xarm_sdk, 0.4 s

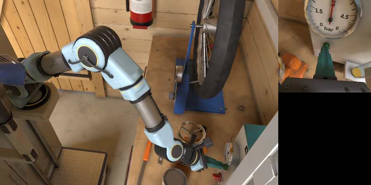R 5 -868 927, 16 -78 -61, -98 -20 0, 0. Camera -390 -639 1715, 66 9 -74, 13 -99 -1
arm.set_servo_cartesian([5.4, -868.2, 927.2, -179.9, -52.7, -78.8])
arm.set_gripper_position(0)

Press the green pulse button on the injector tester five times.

arm.set_servo_cartesian([5.5, -875.0, 926.9, -180.0, -52.7, -78.7])
